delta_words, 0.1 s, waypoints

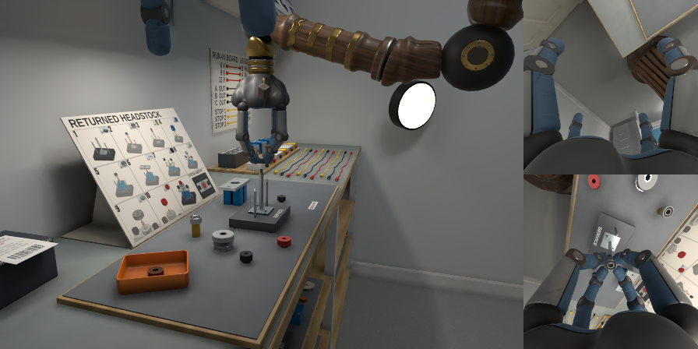R -2 148 829, 0 100 0, -75 0 66, 20, tips 0 -20 179, 20 0 179, 0 20 179, -20 0 179. L -112 -47 249, 0 100 0, 15 0 99, 195, tips 0 110 179, 110 0 179, 0 -110 179, -110 0 179. Base. Camera 322, 0 23 97, 100 0 0

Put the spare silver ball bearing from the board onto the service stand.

R right 2 down 6 away 1 ccw 1 close 14t500507496i489500494m500489494r512500494 L right 0 tipaway 0 B500500500
